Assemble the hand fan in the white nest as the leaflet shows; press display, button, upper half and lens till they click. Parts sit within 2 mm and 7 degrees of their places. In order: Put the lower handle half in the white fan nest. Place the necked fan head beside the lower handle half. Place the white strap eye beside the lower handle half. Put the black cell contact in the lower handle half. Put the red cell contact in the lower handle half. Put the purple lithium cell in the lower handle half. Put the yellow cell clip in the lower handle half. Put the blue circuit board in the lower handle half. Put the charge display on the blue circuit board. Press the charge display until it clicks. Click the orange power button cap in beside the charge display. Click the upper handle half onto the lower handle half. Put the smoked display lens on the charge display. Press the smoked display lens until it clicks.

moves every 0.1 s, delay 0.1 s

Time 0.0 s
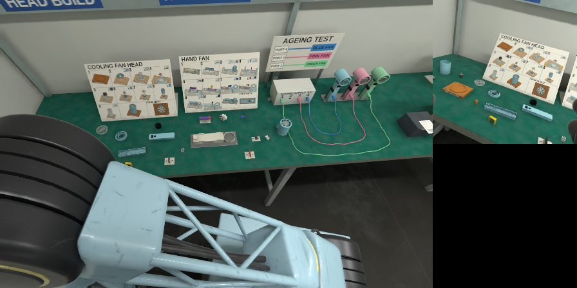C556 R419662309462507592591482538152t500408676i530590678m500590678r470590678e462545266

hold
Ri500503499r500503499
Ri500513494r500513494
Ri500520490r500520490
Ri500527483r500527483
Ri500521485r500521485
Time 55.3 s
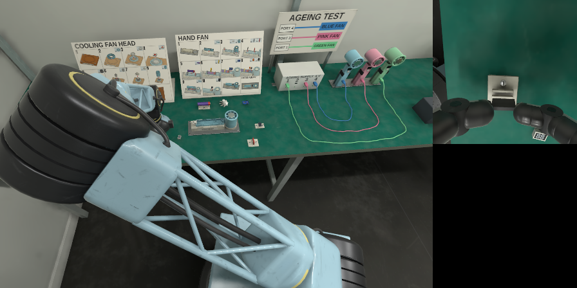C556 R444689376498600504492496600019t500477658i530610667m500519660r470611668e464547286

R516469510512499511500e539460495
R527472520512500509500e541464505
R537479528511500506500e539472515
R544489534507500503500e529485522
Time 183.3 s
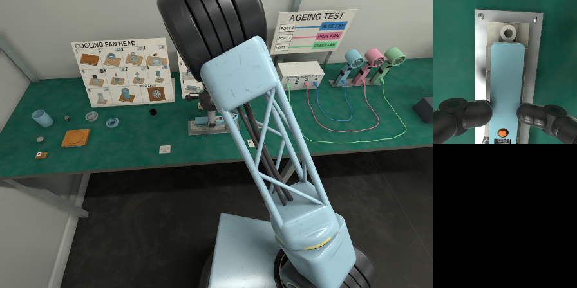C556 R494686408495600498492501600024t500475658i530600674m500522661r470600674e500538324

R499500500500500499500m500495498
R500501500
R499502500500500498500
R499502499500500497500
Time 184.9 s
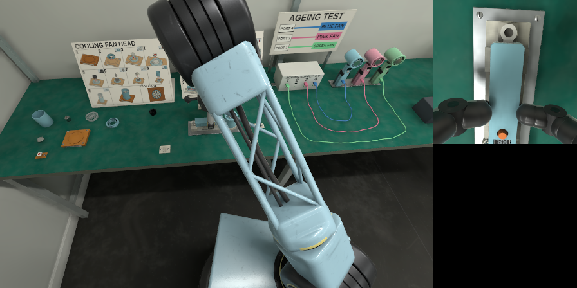C556 R494687408498600499492501600024t500475657i530600674m500522659r470600674e497540324

R500514500r500497502
R500513499
R500510499
R500506499
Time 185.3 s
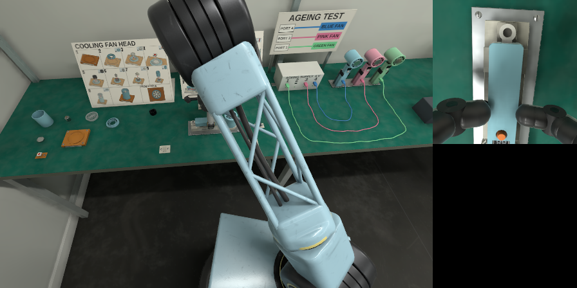C556 R494687409498600499492501600024t500474657i530595676m500521658r470596676e497540324

R500504499
R501501499
hold
hold
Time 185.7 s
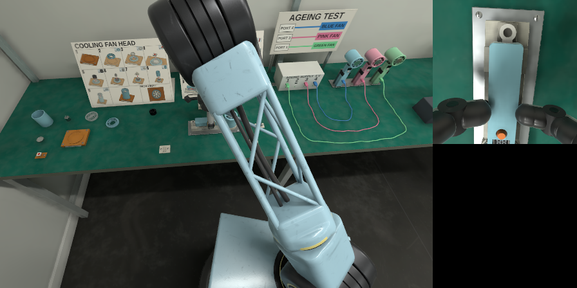C556 R494687408498600499492501600024t500474659i530595676m500521659r470596676e497540324

R500502499
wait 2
Rt500508496m500488495
Rt500499500m500499500
Rm500501500
Rt500499500
Rt500498500
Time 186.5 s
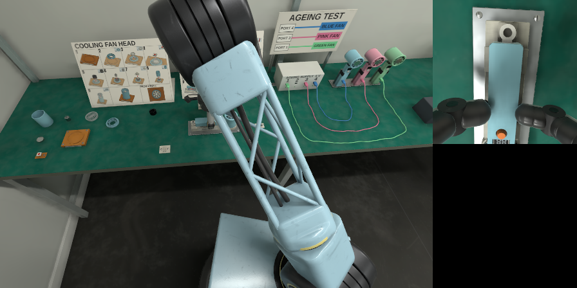C556 R494687408498600499492501600024t500474658i530595676m500521658r470596676e497539324

Rm500502501
Rt500496500m500504501
Rt500497500m500505501
Rm500505502
Rm500505502
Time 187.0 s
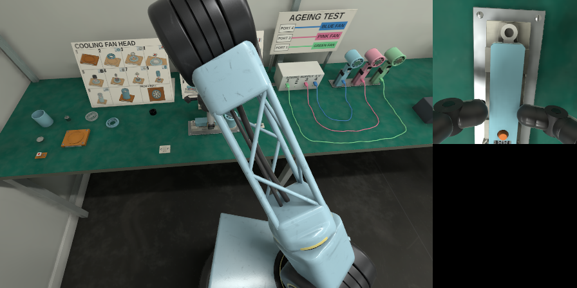C556 R494687408498600499492501600030t500470658i530595676m500523658r470596676e497539324

hold
hold
Rm500504503
hold
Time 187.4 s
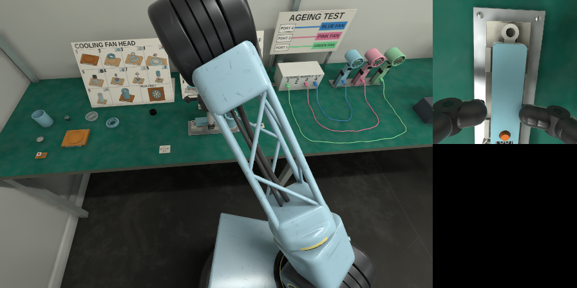C556 R494687408498600499492501600031t500470658i530595676m500524658r470596676e497539324

Rm500504503
Rm500504503
hold
hold
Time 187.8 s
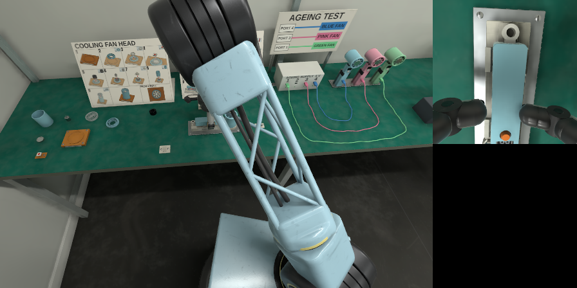C556 R494687408498600499492501600032t500469658i530595676m500525658r470596676e497539324

Rm500504503
hold
hold
Rm500504504
hold
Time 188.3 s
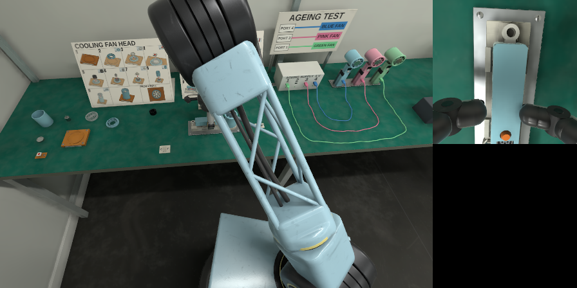C556 R494687408498600499492501600032t500469658i530595676m500525658r470596676e497539324

hold
hold
hold
hold
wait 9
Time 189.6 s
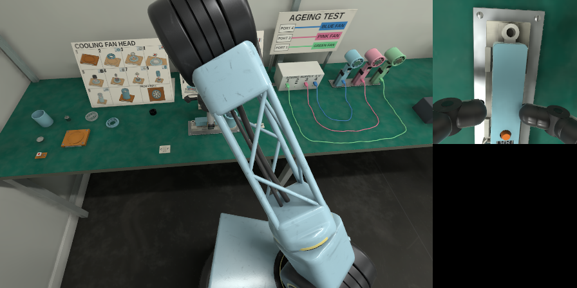C556 R494687408498600499492501600032t500469658i530595676m500525659r470596676e497539323

hold
hold
Rm500505503
hold
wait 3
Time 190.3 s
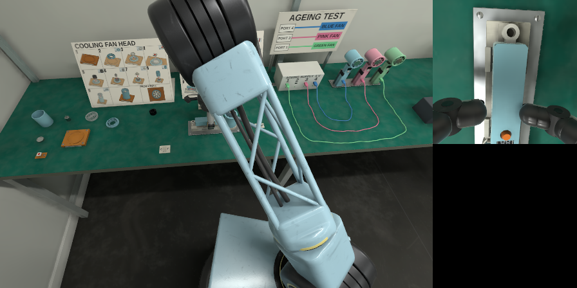C556 R494687408498600499492501600033t500469658i530595676m500525659r470596676e497539323

hold
hold
hold
Rm500504503
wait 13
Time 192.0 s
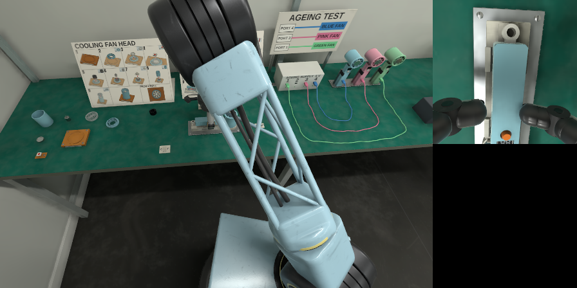C556 R494687408498600499492501600033t500469658i530595676m500525659r470596676e497539323

hold
Rm500504502
hold
hold
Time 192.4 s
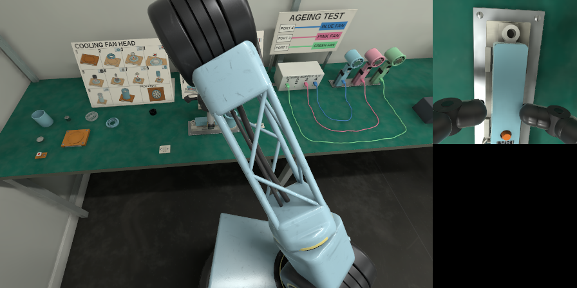C556 R494687408498600499492501600033t500469658i530595676m500525659r470596676e497539323

hold
hold
Rm500503503
hold
hold
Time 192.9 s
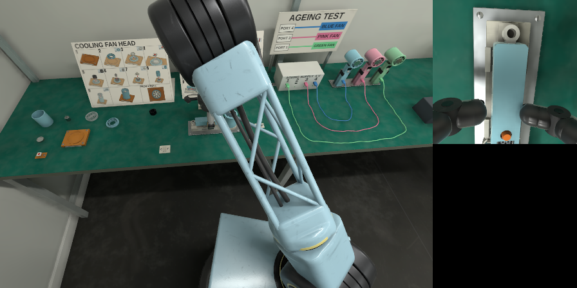C556 R494687408498600499492501600033t500469658i530595676m500525659r470596676e497539323

hold
hold
hold
hold
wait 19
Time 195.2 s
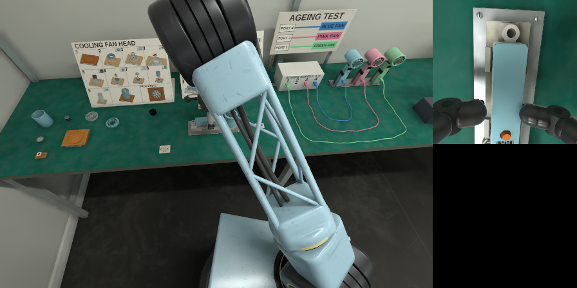C556 R494687408498600499492501600032t500469658i530595676m500525659r470596676e497539323

hold
R500501500t500498500i500510495m500506504r500510495
R500499500t500499500i500519489m500508504r500517490
R500497500i500520488m500508504r500521487
R501495500t500501500i500517489m500502500r500515489
